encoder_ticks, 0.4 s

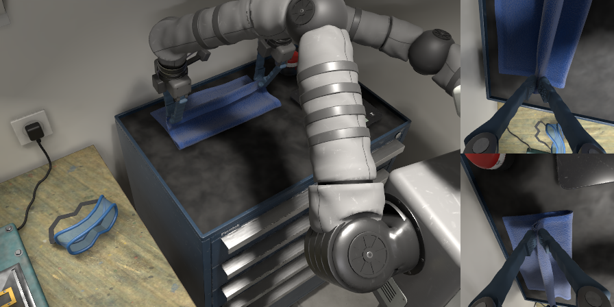R joints 91 -3 -81 54 -134 103 -79, 667 93 70, 22 11 -97, -95 -20 -24, 5. L joints 129 -13 142 87 32 64 39, 609 363 71, 14 1 -99, -97 -20 -14, 4. Camera -208 544 847, 62 -26 -74, -36 -93 2
3086,2015,1126,2658,529,3223,1154,5,3512,1895,3665,3036,2409,2772,2493,4

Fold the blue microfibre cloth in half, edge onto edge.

3059,1968,1135,2539,525,3138,1121,7,3441,1905,3644,2953,2440,2758,2515,0
